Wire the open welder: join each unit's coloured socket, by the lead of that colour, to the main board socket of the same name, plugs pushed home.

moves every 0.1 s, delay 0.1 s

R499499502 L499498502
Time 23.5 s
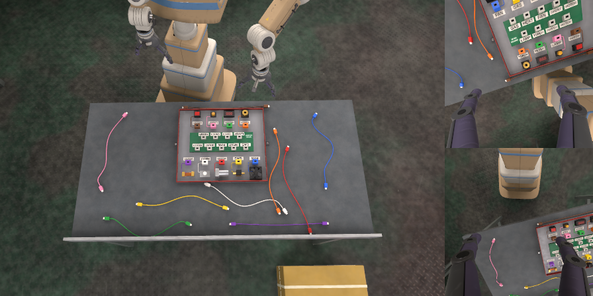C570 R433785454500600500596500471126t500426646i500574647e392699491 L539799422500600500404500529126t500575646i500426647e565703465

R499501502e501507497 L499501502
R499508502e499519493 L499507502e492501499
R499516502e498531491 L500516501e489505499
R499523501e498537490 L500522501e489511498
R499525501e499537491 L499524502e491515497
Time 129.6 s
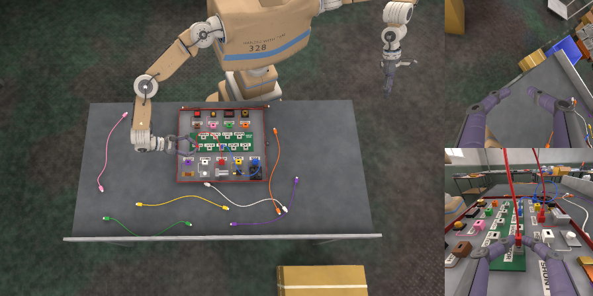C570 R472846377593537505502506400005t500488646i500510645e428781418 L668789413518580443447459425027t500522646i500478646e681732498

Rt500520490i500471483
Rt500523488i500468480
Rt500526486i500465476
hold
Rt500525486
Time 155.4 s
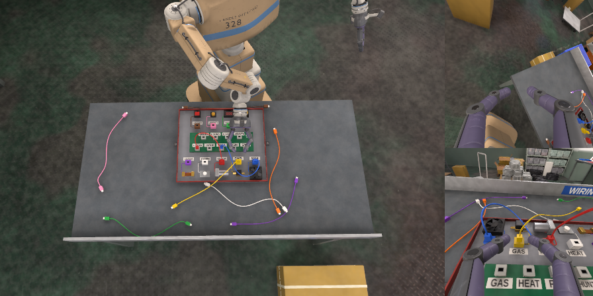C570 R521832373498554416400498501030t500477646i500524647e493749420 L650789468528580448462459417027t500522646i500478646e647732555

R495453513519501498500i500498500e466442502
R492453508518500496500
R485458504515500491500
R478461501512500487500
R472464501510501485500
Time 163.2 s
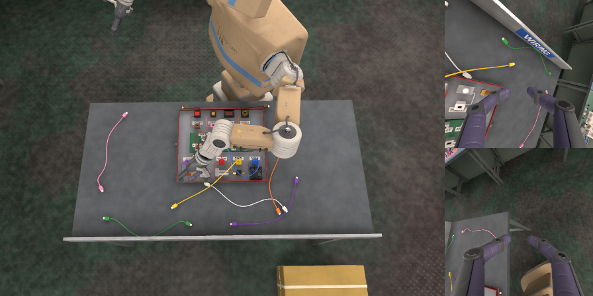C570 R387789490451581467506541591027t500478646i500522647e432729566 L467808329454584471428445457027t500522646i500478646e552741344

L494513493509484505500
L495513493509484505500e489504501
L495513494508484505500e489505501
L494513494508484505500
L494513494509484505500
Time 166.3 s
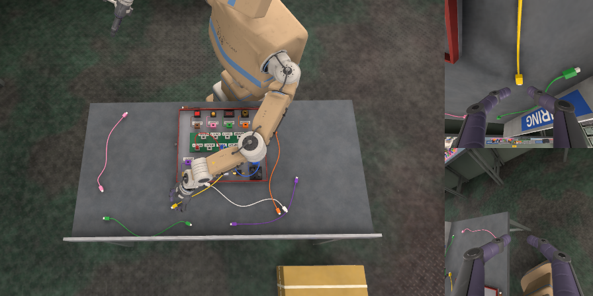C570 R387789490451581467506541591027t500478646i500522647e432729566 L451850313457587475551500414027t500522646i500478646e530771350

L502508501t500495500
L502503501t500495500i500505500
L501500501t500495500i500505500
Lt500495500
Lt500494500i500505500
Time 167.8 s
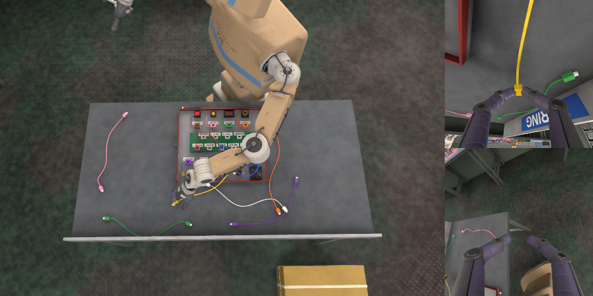C570 R387789490451581467506541591027t500478646i500522647e432729566 L455844317457588481553508416007t500512645i500488646e538764345

L533464524519495498500t500475486i500537477
L533465525519494498500
L533466525519494497500
L533466526519493497500
L532468526519493497500e521484499
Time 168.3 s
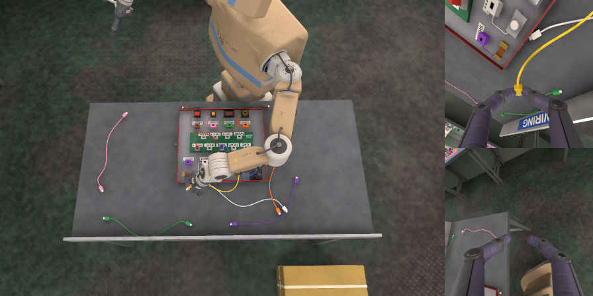C570 R387789490451581467506541591027t500478646i500522647e432729566 L471827328460592503561529427007t500512645i500488646e550758342

L531471526519493496500e521479499
L530474525519493495500e516482501
L528478525519493495500e517485501
L527483526519493494500e516490501
L526489526518493494500e516495501
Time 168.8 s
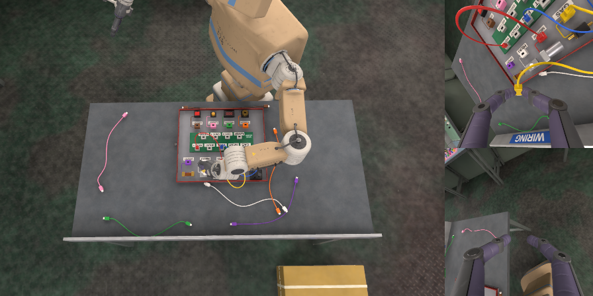C570 R387789490451581467506541591027t500478646i500522647e432729566 L488812344464588530573547451007t500512645i500488646e565749342

L525494525518493493500e514497501
L524498524518494492500e511501500
L524502524517495492500e509507500
L524505523517495491500e507509500
L524507522517496490500t500478488i500534480e505508499
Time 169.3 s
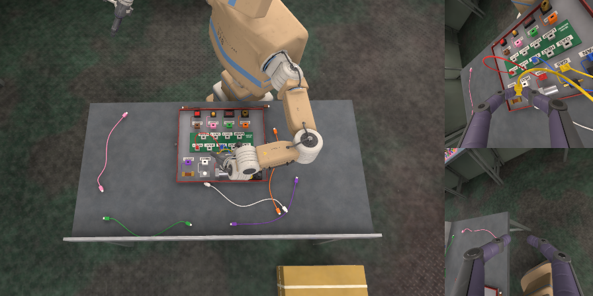C570 R387789490451581467506541591027t500478646i500522647e432729566 L501811357470579553584548476007t500512645i500488646e573751342

L525511521516497489500t500479489i500532481e503506499
L525514520515497488500t500484493i500525488e501506499
L525517518515497487500t500489496i500518492e497506499
L525520516514498486500
L525525515513499485500t500488495
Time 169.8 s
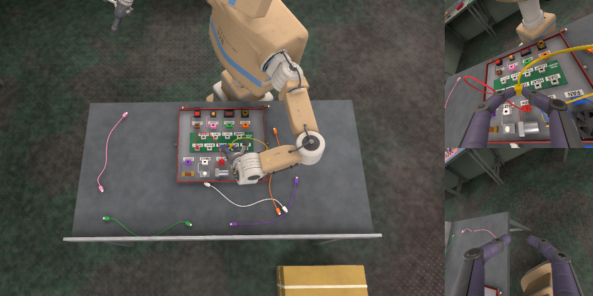C570 R387789490451581467506541591027t500478646i500522647e432729566 L514819367481566573594533494008t500513646i500488646e574755342

L523527514512499486500
L524530513512500485500
L523530511511500485500
L518526509508500487500
L514519507506500490500
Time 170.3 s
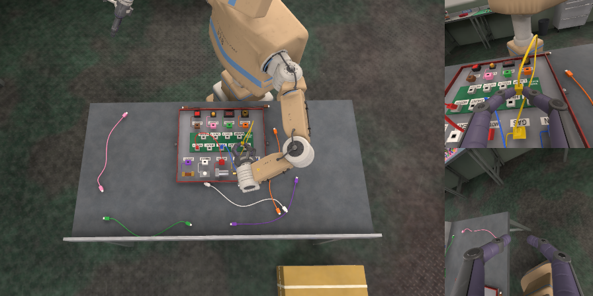C570 R387789490451581467506541591027t500478646i500522647e432729566 L525832374495553585600510499008t500513646i500488646e566761341

L508510505
hold
hold
L501499501500500500500
hold
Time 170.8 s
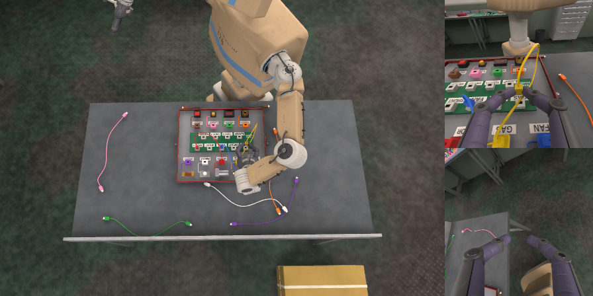C570 R387789490451581467506541591027t500478646i500522647e432729566 L529838376500548588600501500008t500513646i500488646e561765341

hold
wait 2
L500498501
L499498501
hold
hold
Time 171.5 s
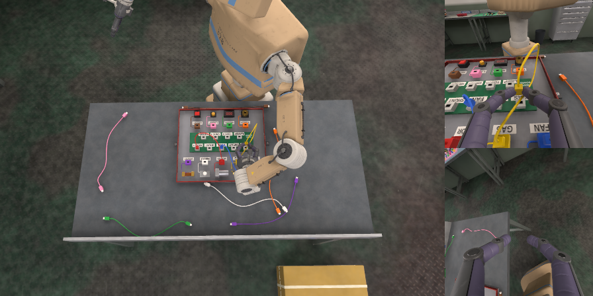C570 R387789490451581467506541591027t500478646i500522647e432729566 L529838375500548588600501500008t500513646i500488646e561765341

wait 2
L506502498497499500500
L509506496495499500500
L507512497
L503515499
L501512501
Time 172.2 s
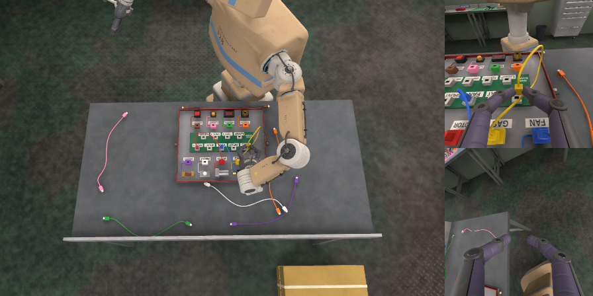C570 R387789490451580467506541591027t500478646i500522647e432729566 L531842374499551586600501500008t500513646i500488646e562766341

L500507501
L501503501
L500501501
L498499503
L496499505
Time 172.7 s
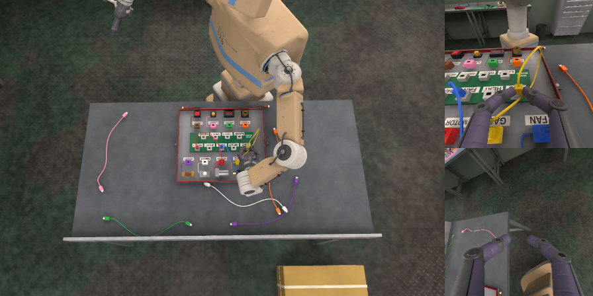C570 R387789490451581467506541591027t500478646i500522647e432729566 L531846374499552586600501500008t500513646i500488646e562768341

L494499506
L494498506
L496498504
hold
L503498499
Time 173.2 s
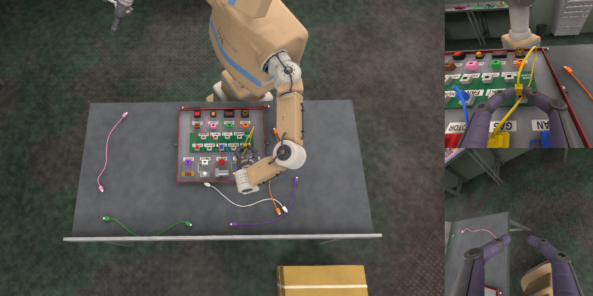C570 R387789490451581467506541591027t500478646i500522647e432729566 L528846376499552586600501500008t500513646i500488646e561768341

L505498497
L504499498
hold
L500501502
L500503503
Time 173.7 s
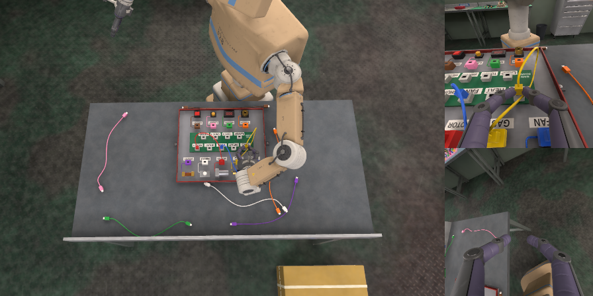C570 R387789490451581467506541591027t500478646i500522647e432729566 L529846375499552586600501500008t500513646i500488646e561768341

L501504503
L501504501
L501505501t500484493i500522490
L501506502t500482491i500525487
L501507502t500479489i500529484
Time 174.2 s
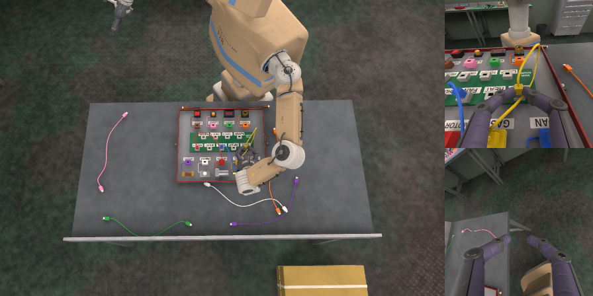C570 R387789490451581467506541591027t500478646i500522647e432729566 L529848375499551586600501500008t500513646i500488646e560769341

L501508502t500477487i500532481
L501506501499500500500t500475486i500535478
Lt500474485i500536477
hold
hold
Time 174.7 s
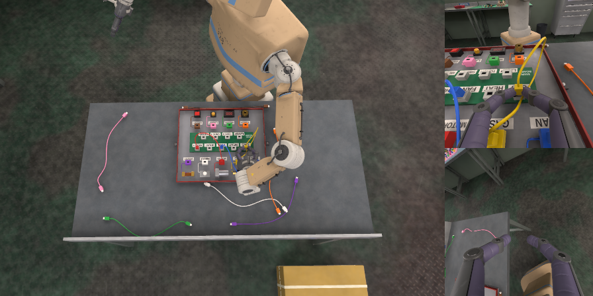C570 R387789491451581467506541591027t500478646i500522647e432729566 L529849376499552586600501501007t500512645i500488645e560770342

L500502501t500477488i500533481
L500500501t500489495i500517492
L500499501t500504500i500498500
L500499501t500510501i500490501
L500499501t500510500i500488501
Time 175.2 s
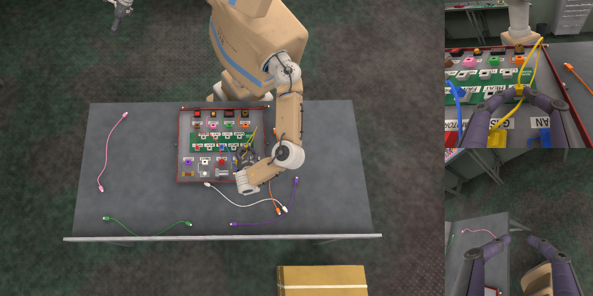C570 R387789490451581467506541591027t500478646i500522647e432729566 L529848375499552585600501500013t500516646i500486645e561770341

L501497500t500509500i500489501
L501487494499500500500t500505500i500496500e498488499
L501475486497500500500
L501464480492500500500t500499500i500501500
L501458477486500500500t500498500
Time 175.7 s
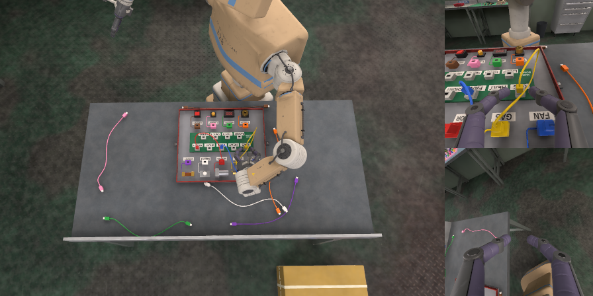C570 R387789490451581467506541591027t500478646i500522647e432729566 L529840370499557582600501501031t500525646i500477646e563762341

L501454479483500500500t500497500e522464502
L500452482482500499500e520466504
L498459483482500500500e513469506
L495467480483499501500e509472506
L491481470483497502500e501480504
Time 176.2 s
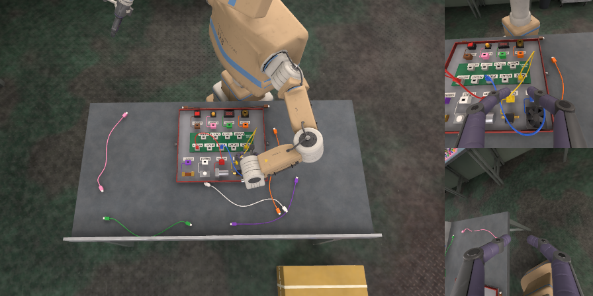C570 R387789490451581467506541591027t500478646i500522647e432729566 L528819358497580559600502502028t500522646i500478646e574745343

L489495462483495503500e495489502
L490503456483495504500e496494501
L493505457483495503500
L497505464485496502500
L499504474489497502500
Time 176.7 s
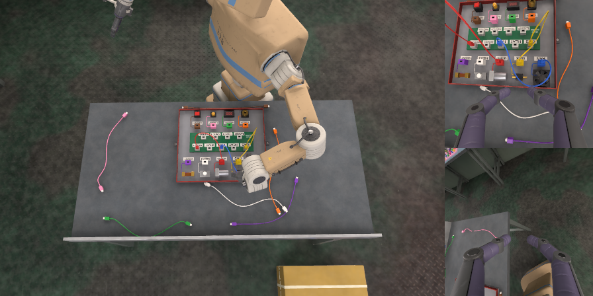C570 R387789490451581467506541591027t500478646i500522647e432729566 L523820335489594533599509509028t500522646i500478646e574742344

L500502486493498501500
hold
hold
L500498501
hold
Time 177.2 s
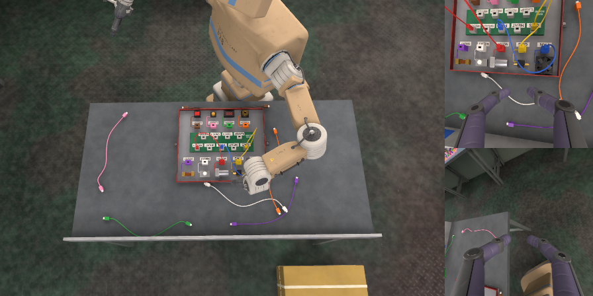C570 R387789490451581467506541591027t500478646i500522647e432729566 L523821331487595527599510510028t500522646i500478646e574743344

L501499501
hold
hold
B498497505
B494489519
B488478536
